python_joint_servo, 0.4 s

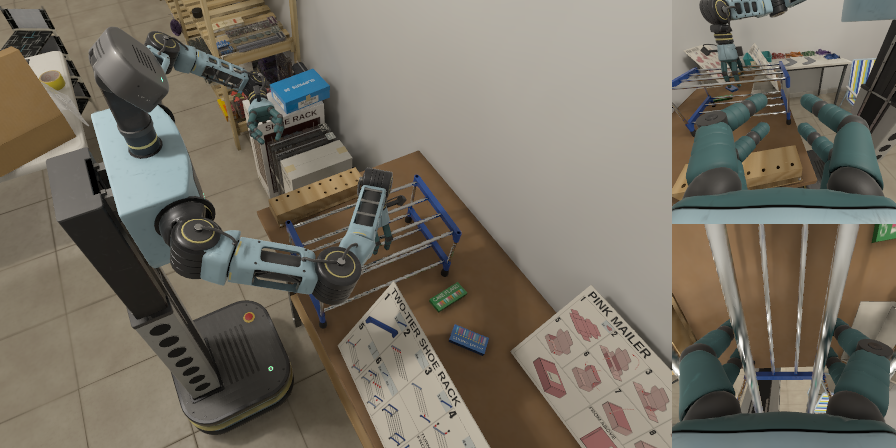R joints 72 36 -85 85 -104 83 -39, 521 -166 189, 1 0 -100, -4 -100 0, 86, tips 18 -51 131, 19 52 131, -19 51 131, -19 -51 131. L joints 75 73 -110 86 -5 83 143, 382 245 285, -17 -98 -11, -98 18 -5, 34, tips 19 25 131, 19 -25 131, -19 -25 131, -19 24 131. Torso joints 813. Base. Camera 96 -802 1273, 26 53 -81, 89 -45 -1
right.servo_j([1.265, 0.634, -1.480, 1.484, -1.814, 1.449, -0.678])
right.gripper.move(0.086)
right.move_thumb(0.018, -0.051, 0.131)
right.move_index(0.019, 0.052, 0.131)
right.move_middle(-0.019, 0.051, 0.131)
right.move_ring(-0.019, -0.051, 0.131)
left.servo_j([1.312, 1.280, -1.922, 1.493, -0.095, 1.454, 2.495])
left.gripper.move(0.034)
left.move_thumb(0.019, 0.025, 0.131)
left.move_index(0.019, -0.025, 0.131)
left.move_middle(-0.019, -0.025, 0.131)
left.move_ring(-0.019, 0.024, 0.131)
torso.move(0.813)
base.move(0.000, 0.000, 0.000)

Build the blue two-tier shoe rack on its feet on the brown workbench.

right.servo_j([1.368, 0.712, -1.414, 1.645, -1.727, 1.598, -0.613])
left.servo_j([1.312, 1.281, -1.922, 1.494, -0.095, 1.453, 2.495])
left.move_index(0.019, -0.026, 0.131)
left.move_ring(-0.019, 0.025, 0.131)
